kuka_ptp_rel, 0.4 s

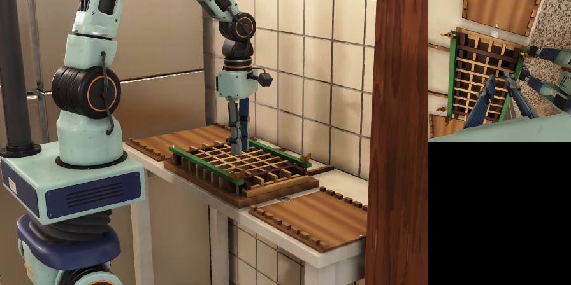R joints -14 14 -16 126 5 40 55, 400 -4 110, 0 -1 -100, -87 -50 0, 25. Torso joints 424. Base. Camera -465 -1295 590, 50 81 -29, 85 -53 -3

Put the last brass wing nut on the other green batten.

PTP_REL {A1 -2.44, A2 6.43, A3 5.55, A4 -10.21, A5 -0.39, A6 3.65, A7 -7.44}
